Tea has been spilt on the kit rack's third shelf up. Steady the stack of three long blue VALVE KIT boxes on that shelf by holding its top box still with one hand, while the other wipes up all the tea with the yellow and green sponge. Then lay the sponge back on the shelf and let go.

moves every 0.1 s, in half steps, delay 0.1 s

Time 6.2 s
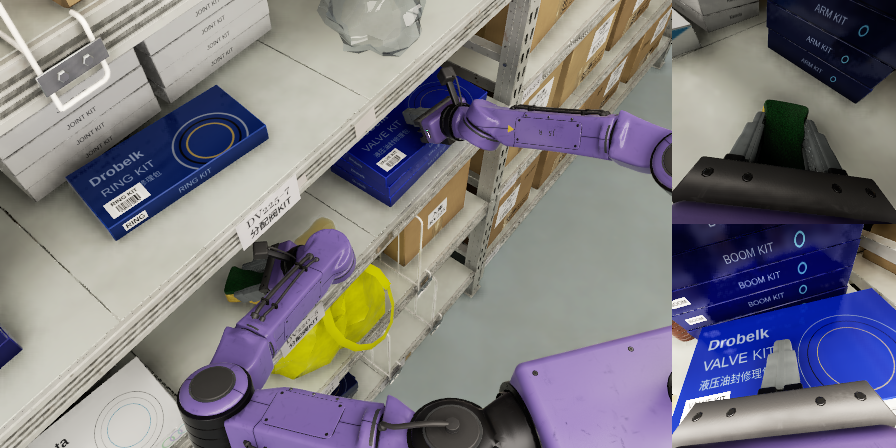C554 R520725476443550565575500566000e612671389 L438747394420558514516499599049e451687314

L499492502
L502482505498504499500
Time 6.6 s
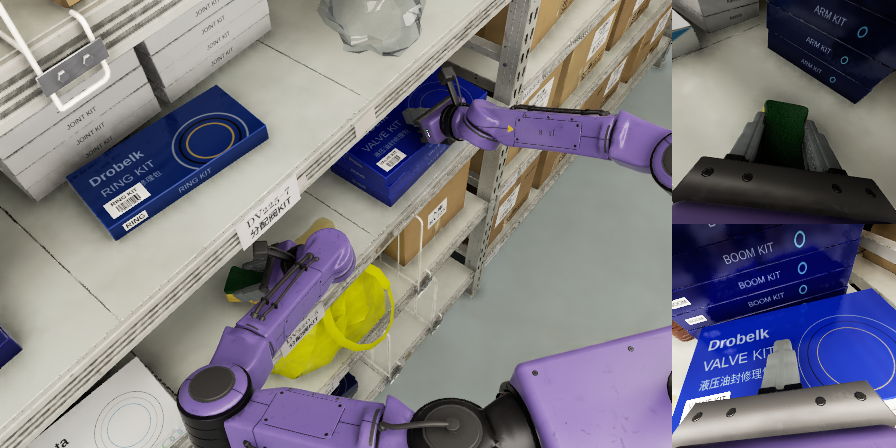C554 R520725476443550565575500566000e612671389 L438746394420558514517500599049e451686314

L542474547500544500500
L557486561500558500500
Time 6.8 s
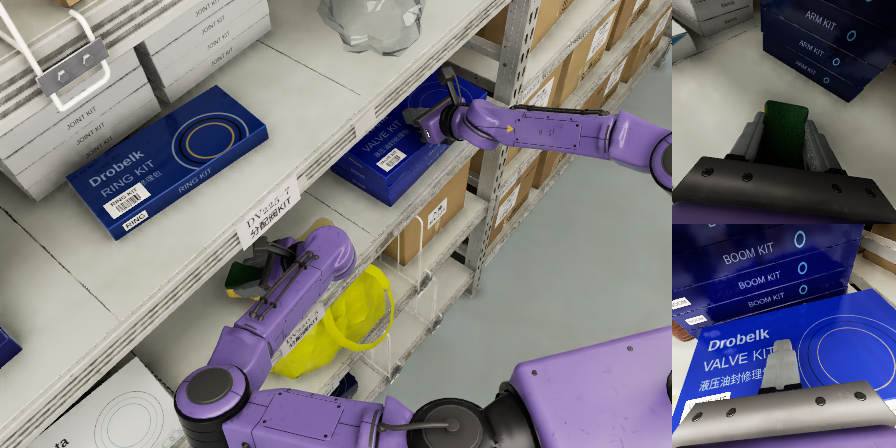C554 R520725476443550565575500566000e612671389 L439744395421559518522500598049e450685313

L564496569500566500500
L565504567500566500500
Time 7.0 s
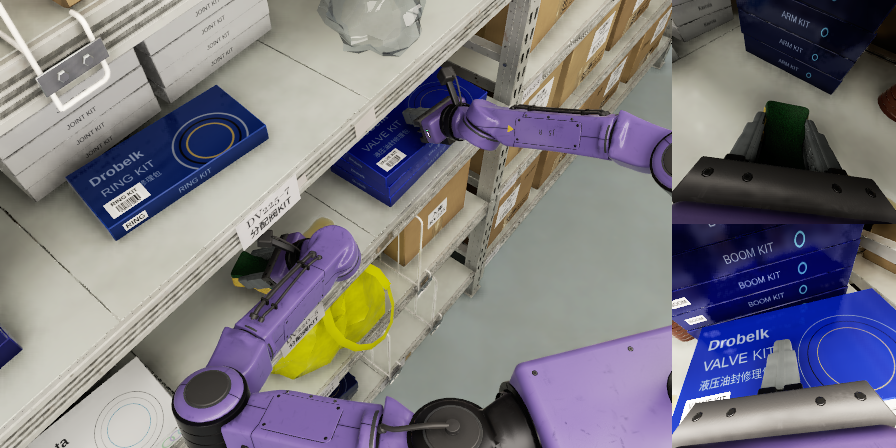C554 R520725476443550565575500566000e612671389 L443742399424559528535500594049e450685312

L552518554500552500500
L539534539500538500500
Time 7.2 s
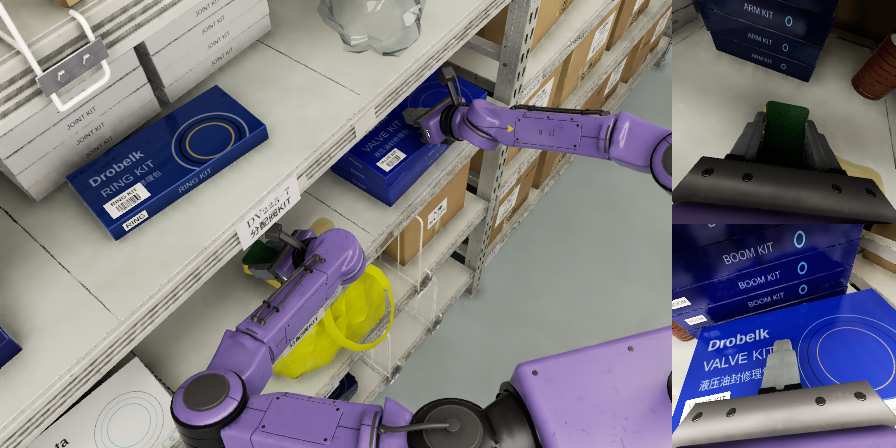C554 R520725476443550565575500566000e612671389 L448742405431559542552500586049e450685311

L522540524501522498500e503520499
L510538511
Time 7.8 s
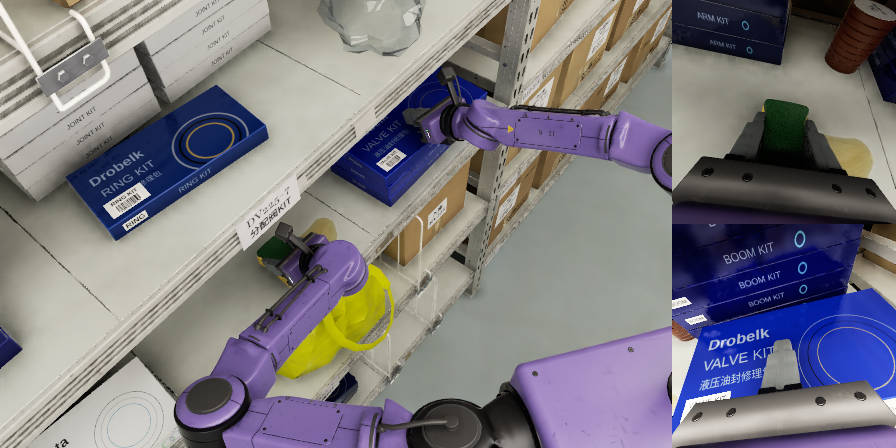C554 R520725476443550565575500566000e612671389 L453747410439558554566500575049e450688311

R500512500 L499508502
hold
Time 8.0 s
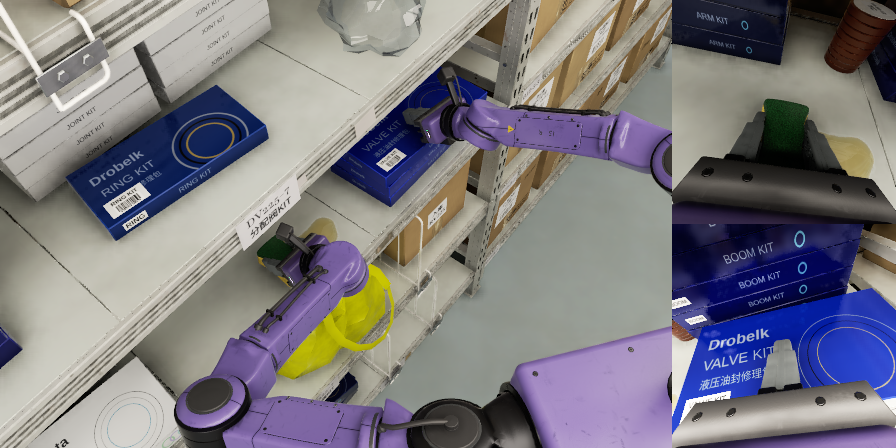C554 R520725476443550565575500566000e612671389 L453748410439558554566500575049e450688310

hold
hold
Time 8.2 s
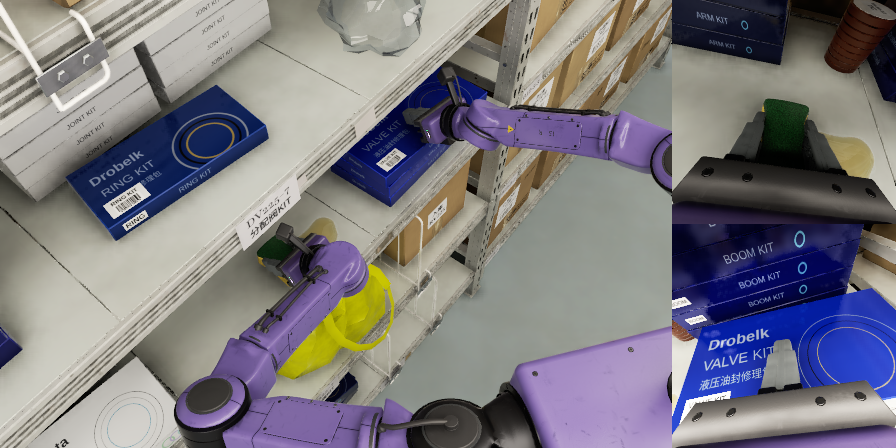C554 R520725476443550565575500566000e612671389 L453748410439558554566500575049e450688311

L502508505
L508508511
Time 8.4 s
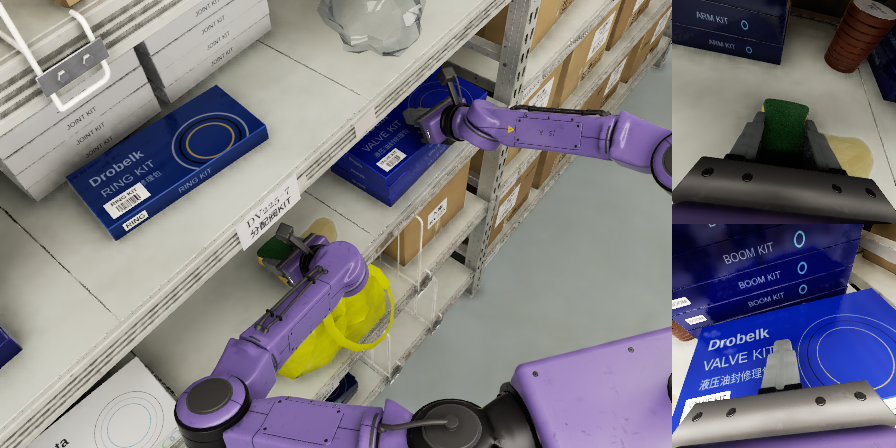C554 R520725476443550565575500566000e612671389 L453748410439558554566500575049e450688311

L518508522
L533508538
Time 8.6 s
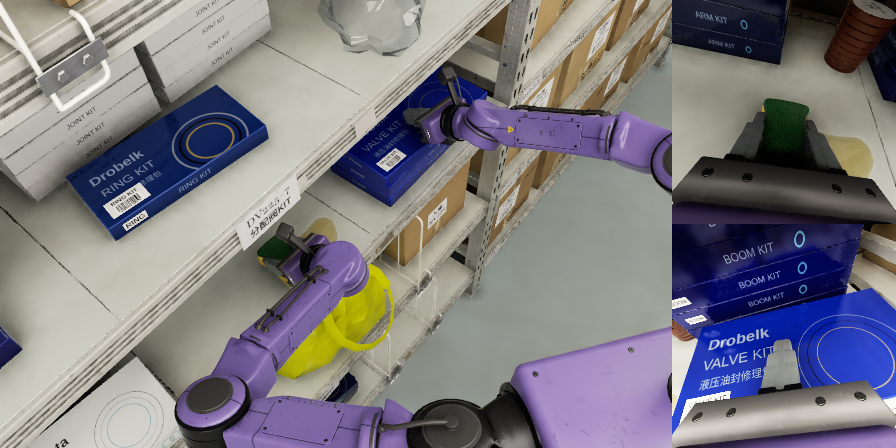C554 R520725476443550565575500566000e612671389 L454748410439558554566500575049e450688311

L544508552
R499512502 L554508562
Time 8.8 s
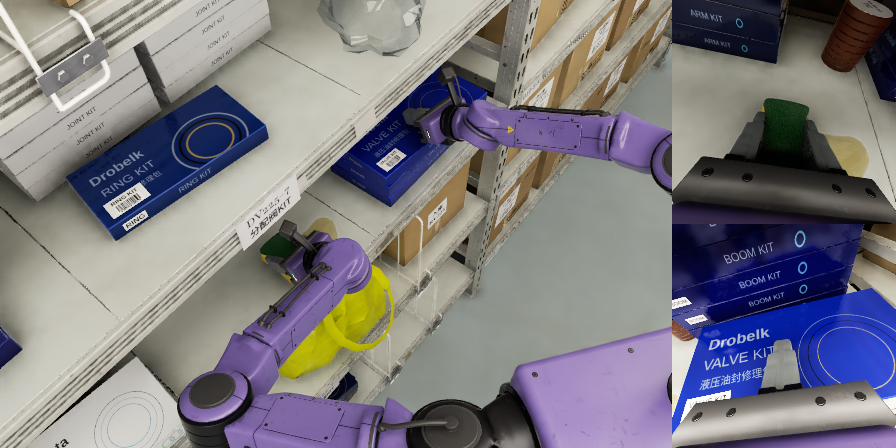C554 R520725476443550565575500566000e612671389 L455748412439558554566500575049e451689313

L559508566
L560508569
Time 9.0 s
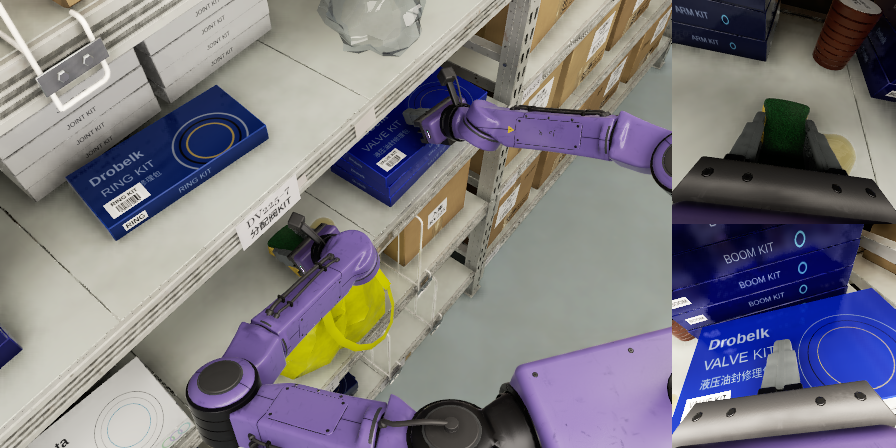C554 R520725476443550566575500566000e612671389 L459748417439558554566500575049e453690319

L560508569
L560508569
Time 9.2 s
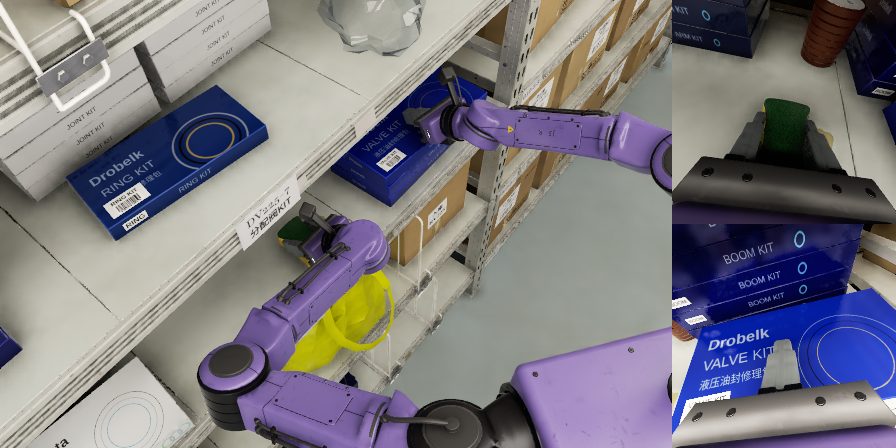C554 R520725476443550566575500566000e612671389 L464748422439558554566500575049e455691325

L562508561
L561508547
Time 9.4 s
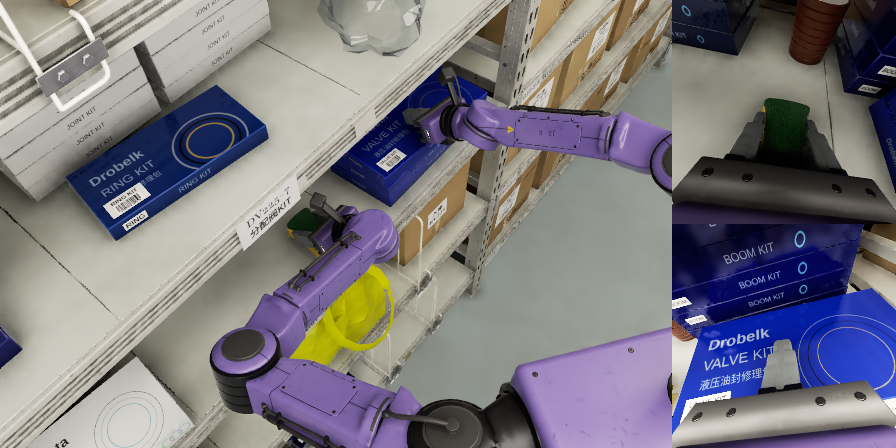C554 R520725476443550566575500566000e612671389 L468748427439558554566500575049e459692330

L558508523
L552508494
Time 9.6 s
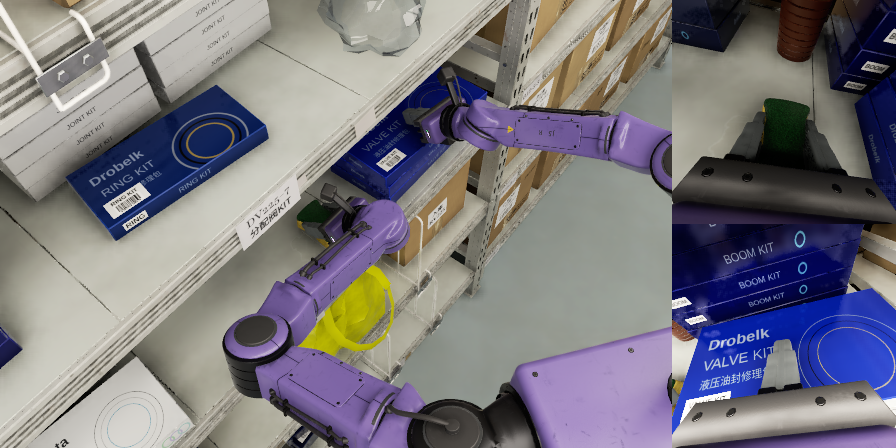C554 R520725476443550566575500566000e612671389 L473748431439558554566500575049e462693335

L534508467
L506508450
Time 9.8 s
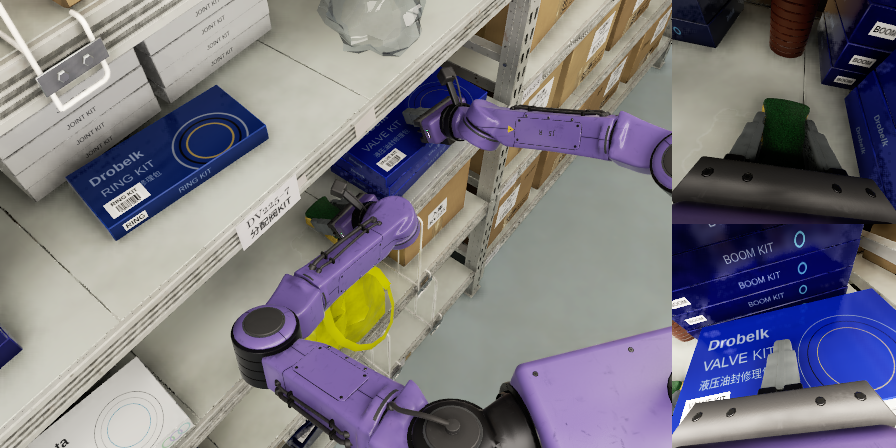C554 R520725476443550566575500566000e612671389 L477748432439558554566500575049e464693338

L478508440
L456510434
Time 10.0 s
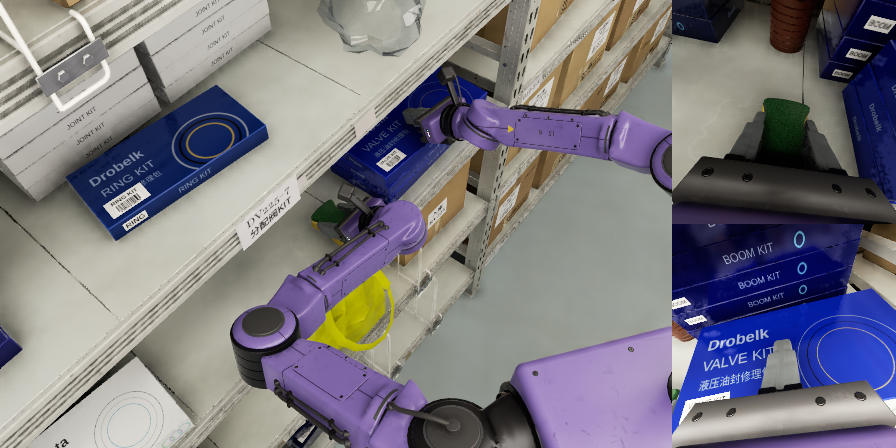C554 R520725477443550566575500566000e612671389 L479748429439558554566500575049e463692336

L444510433
R498512499 L437510432
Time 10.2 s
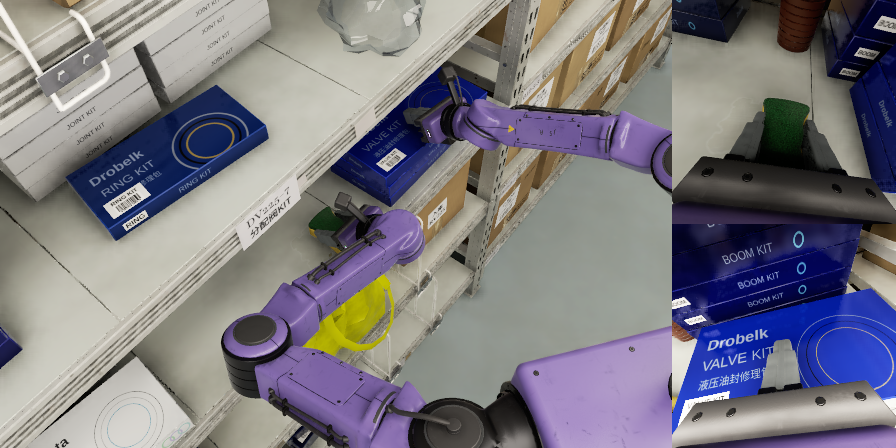C554 R520725477443550566575500566000e612671389 L477748424439558554566499575049e460691332

L435510433
L435510433
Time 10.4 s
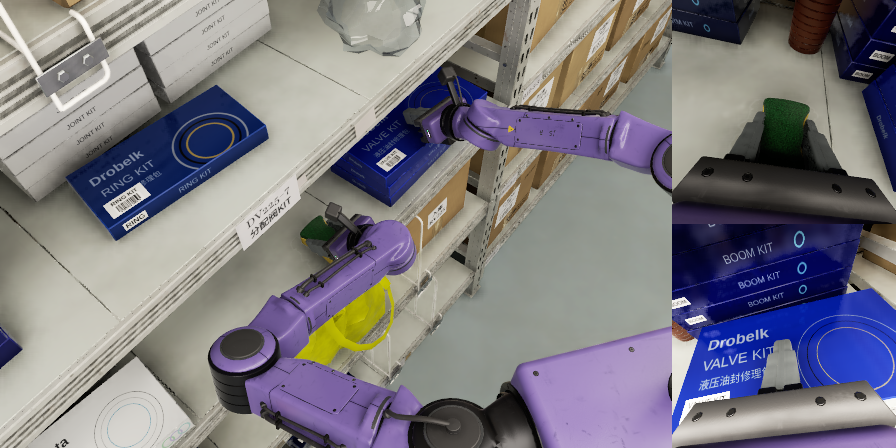C554 R520725476443550565575500566000e612671389 L473748419439558554566499575049e456690327

L437510434
R498512499 L438510435
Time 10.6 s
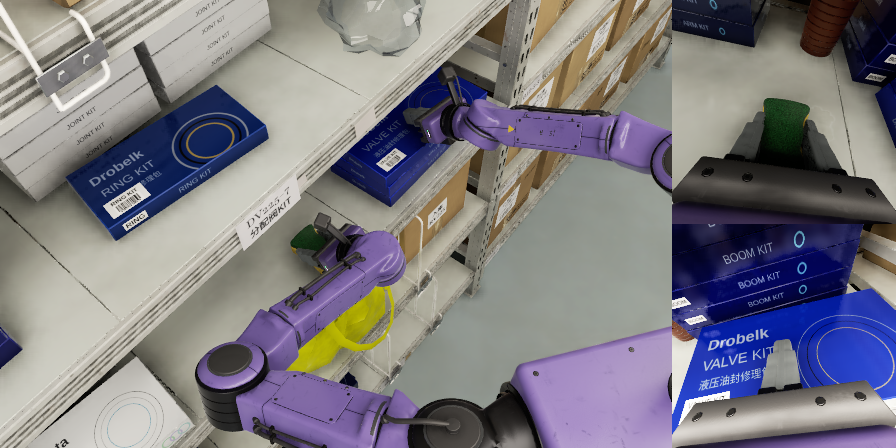C554 R520725477443550565575500566000e612671389 L468748414439558555566499575049e453689321

L446510443
L457510455
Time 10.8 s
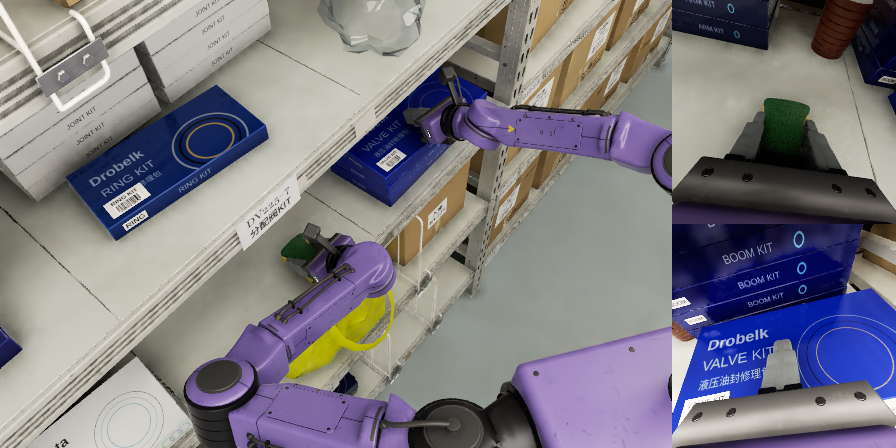C554 R520725477443550565575500566000e612671389 L464748409440558555567499575049e451688315

L470510470
hold
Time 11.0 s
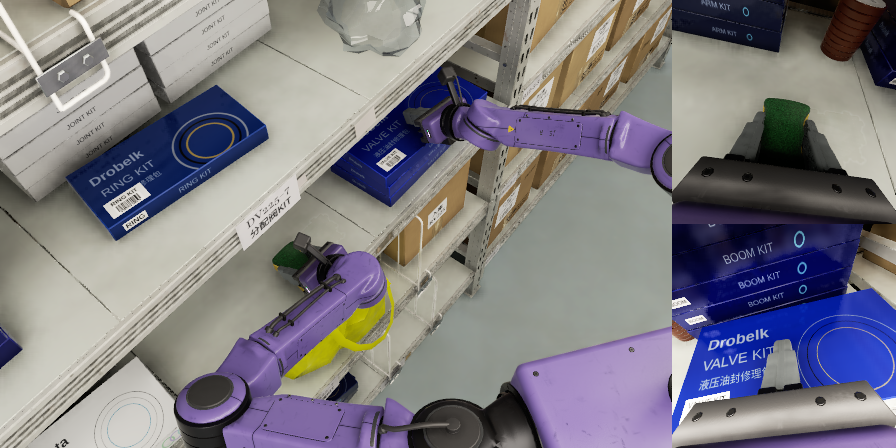C554 R520725476443550565575500566000e612671389 L460748405439558555566499575049e450687310

R498514499
hold
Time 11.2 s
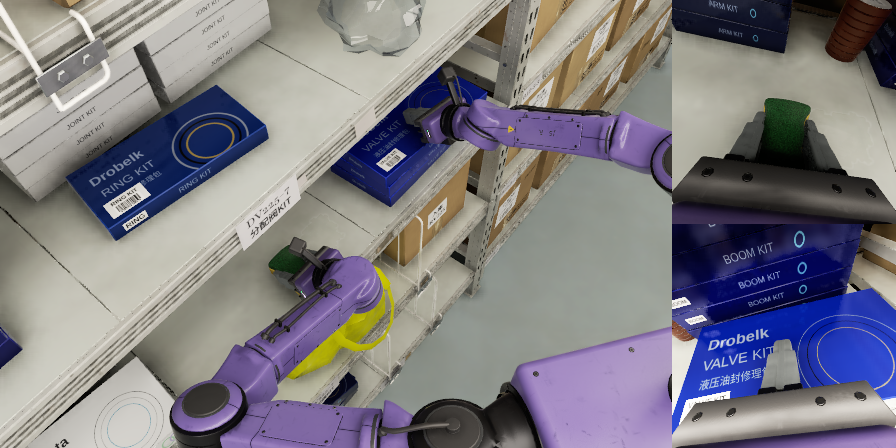C554 R520725476443550565575500566000e612671389 L459748403439558555566499575049e449686308

R498512499
hold
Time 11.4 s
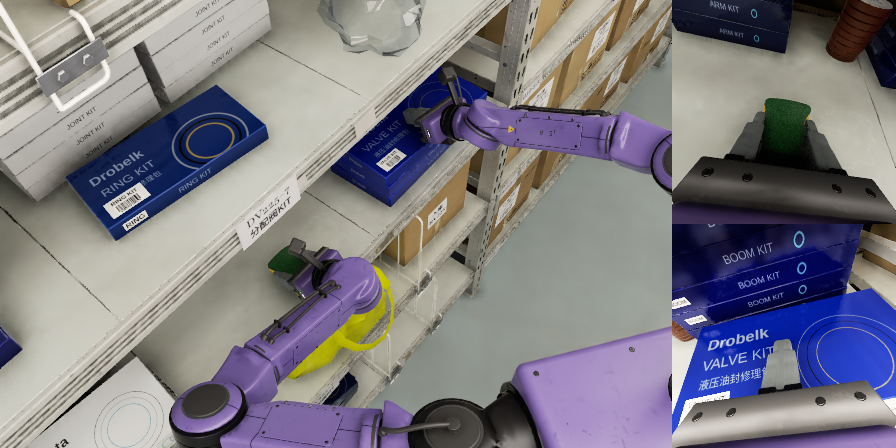C554 R520725476443550566575500566000e612671389 L459748403439558555566499575049e449686308

hold
L494502499
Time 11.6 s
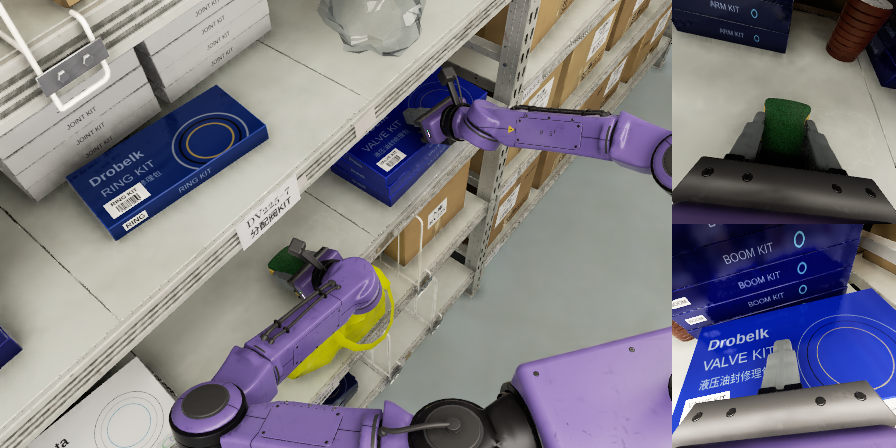C554 R520725476443550565575500566000e612671389 L459748403439558555566499575049e449686308

L492492498
L485478495
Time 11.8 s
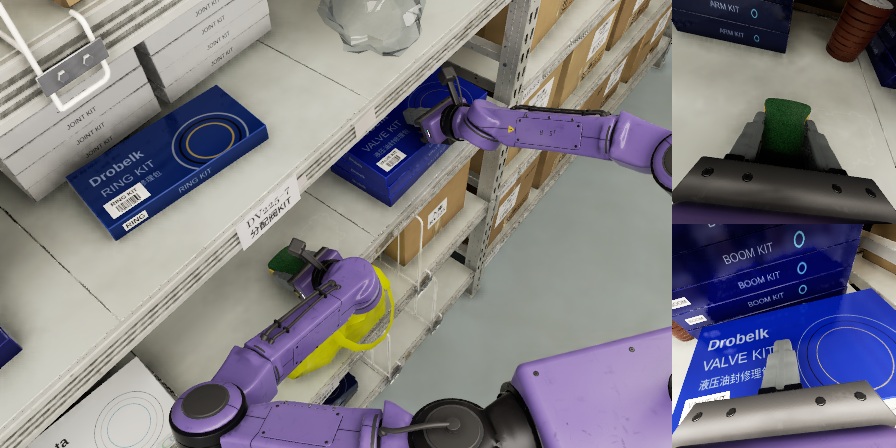C554 R520725476443550565575500566000e612671389 L459748403439558554566499575049e449686308

L475466492
L455466487
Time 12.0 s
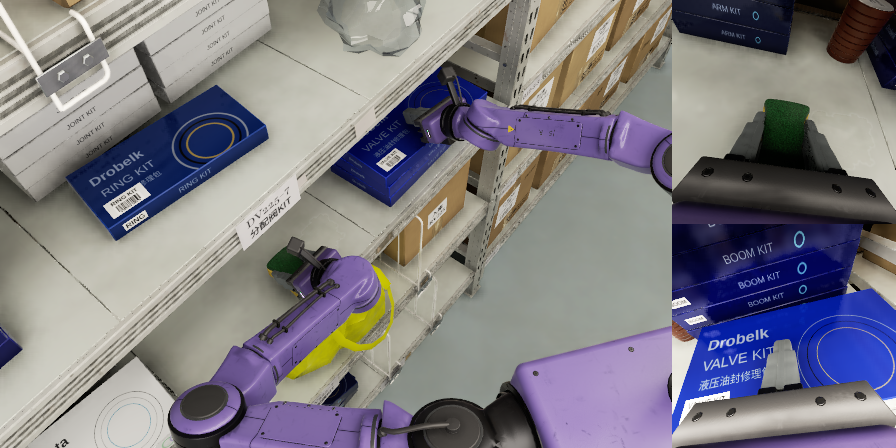C554 R520725477443550565575500566000e612671389 L458747402439558554566500575049e449685307

L436474480
L420488477
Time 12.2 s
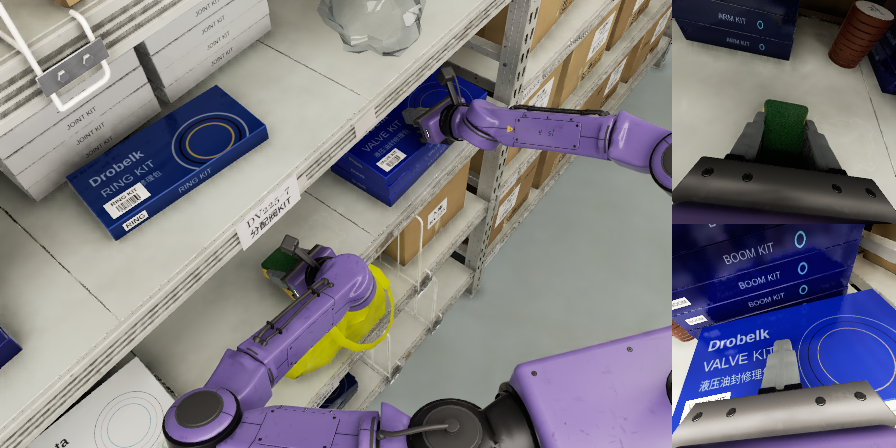C554 R520725477443550565575500566000e612671389 L456744401439559554566500575049e448684304

L415500474
L426514478
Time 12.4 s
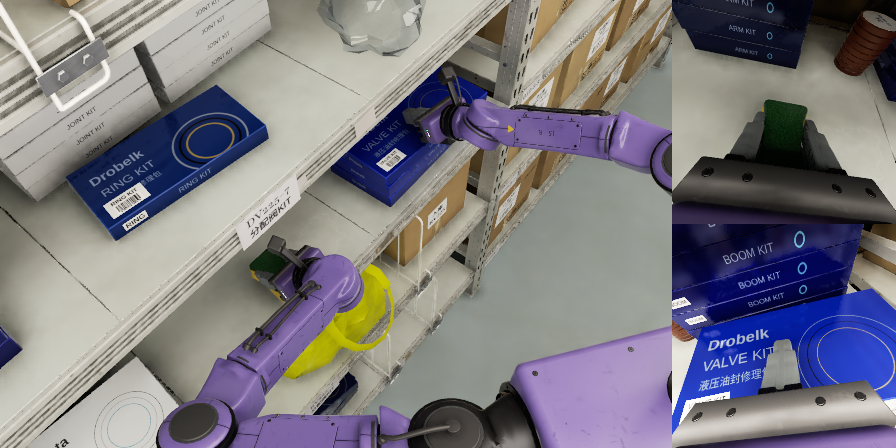C554 R520725477443550565575500566000e612671389 L450743399439559554566500575049e448682299

L443524484
L467530491
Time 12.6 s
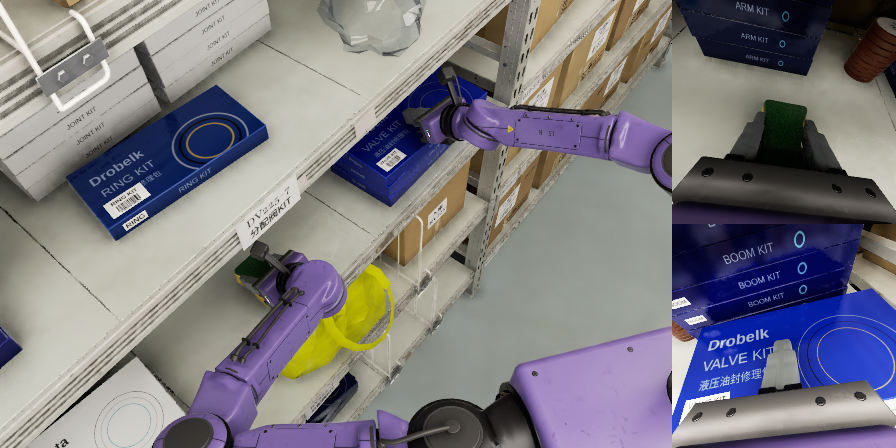C554 R520725476443550565575500566000e612671389 L443743397439559553566500575049e447681295

L484528497
L494520499
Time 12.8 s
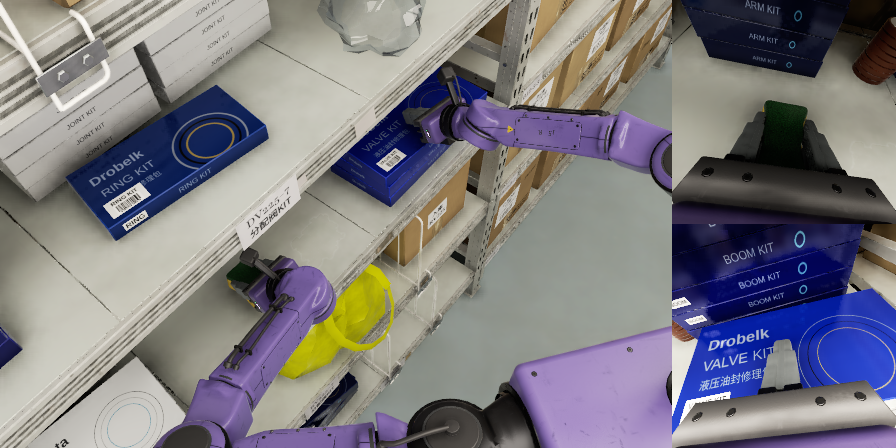C554 R520725476443550566575500566000e612671389 L440745396439559553566500575049e447681294

hold
hold
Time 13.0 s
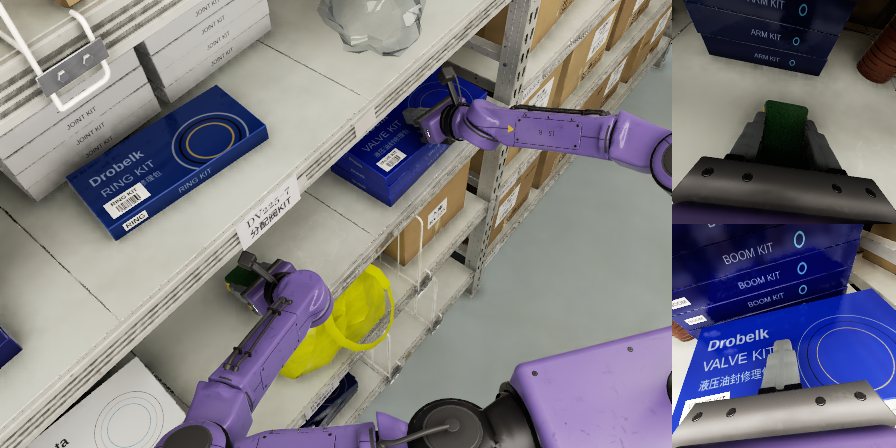C554 R520725477443550566575500566000e612671389 L439747396439558554566500575049e447681294

hold
L499504502500500500540
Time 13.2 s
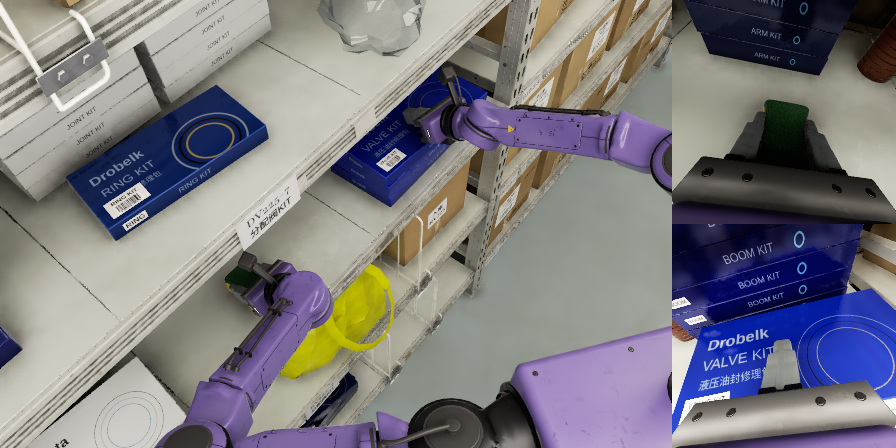C554 R520725477443550566575500566000e612671389 L439747396439558554566500575049e447681294

L499504502500500500540
L499504502500500500536
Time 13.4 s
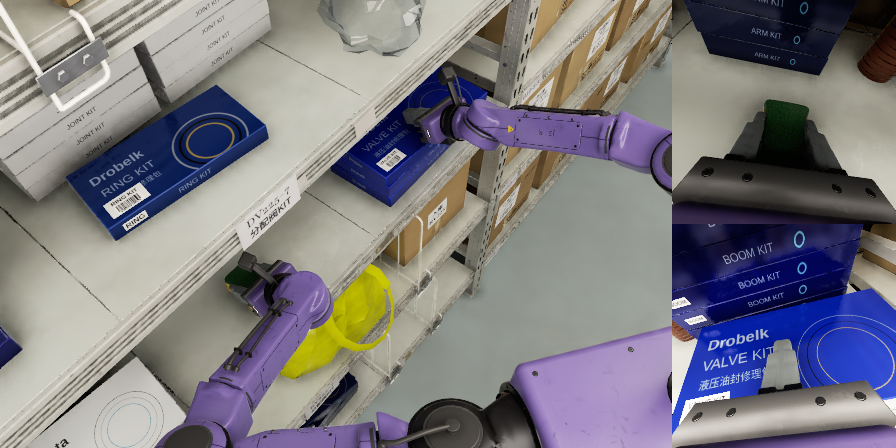C554 R520725477443550566575500566000e612671389 L439747396439558554566500575058e447681294

hold
L501498503
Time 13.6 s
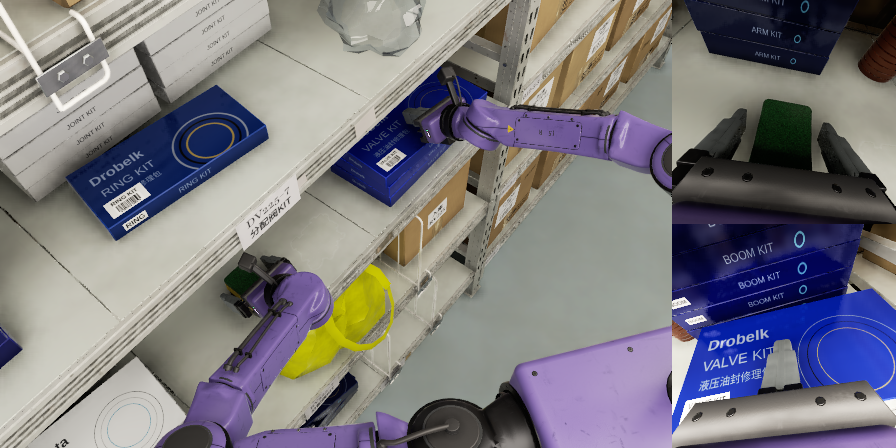C554 R520725477443550566575500566000e612671389 L439748396439558554566500575094e447681294

R503504495 L504492500
R507496490 L509482495
